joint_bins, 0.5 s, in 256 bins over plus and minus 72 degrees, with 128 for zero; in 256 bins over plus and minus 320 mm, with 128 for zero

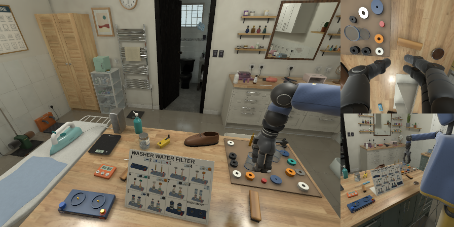R joints 140 79 -146 122 -80 4 -26, 535 -560 235, 0 2 -100, -91 43 1, 32, tips 0 -28 177, 15 27 178, -15 26 178. Torso joints 842. Base. Camera 142 -33 822, 83 -22 -51, -25 -97 -1

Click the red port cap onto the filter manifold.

117 134 124 103 139 123 100 54 128 128 128 128 128 128 128 128 128 125 128 128 128
